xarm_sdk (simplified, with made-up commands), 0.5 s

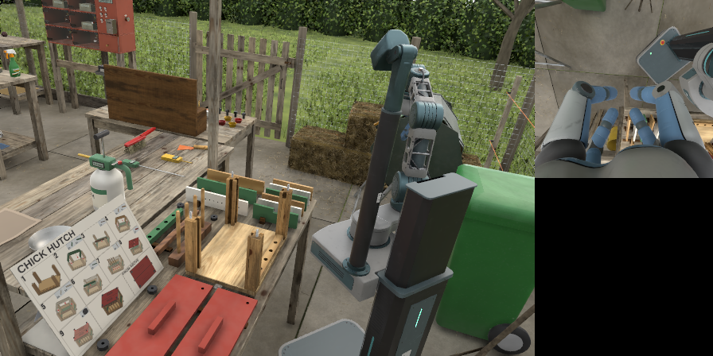R 319 -344 388, 0 0 -100, -1 100 0, 37, tips 0 -28 157, 28 0 157, 0 28 157, -28 0 157. Base. Camera -774 976 950, 76 -47 -45, -49 -87 8
arm.set_servo_cartesian([318.8, -344.3, 387.6, 180.0, 0.0, -179.5])
arm.set_gripper_position(194)
arm.move_thumb(0.0, -28.1, 157.3)
arm.move_index(27.6, 0.0, 157.3)
arm.move_middle(0.0, 27.6, 157.3)
arm.move_ring(-27.6, 0.0, 157.3)
base.move(0.0, 0.0, 0.0)

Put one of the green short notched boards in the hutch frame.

arm.set_servo_cartesian([319.0, -343.8, 387.6, 180.0, 0.0, -179.5])
arm.set_gripper_position(196)
arm.move_thumb(0.0, -27.4, 157.3)
arm.move_index(28.0, 0.0, 157.4)
arm.move_middle(0.0, 28.0, 157.4)
arm.move_ring(-28.0, 0.0, 157.4)
base.move(-0.1, 0.0, 17.8)
